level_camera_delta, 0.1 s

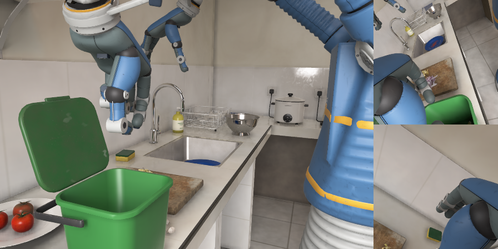R -95 -5 1145, 0 100 0, -92 0 39, 154, tips 26 -17 196, 37 167 199, 7 168 200, -22 168 194. L -114 127 590, 0 100 0, -14 0 -99, 25, tips 30 -40 176, 30 -110 178, 10 -70 120, -18 -65 106. Camera 446, 0 19 98, 100 -2 0

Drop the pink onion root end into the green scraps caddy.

done
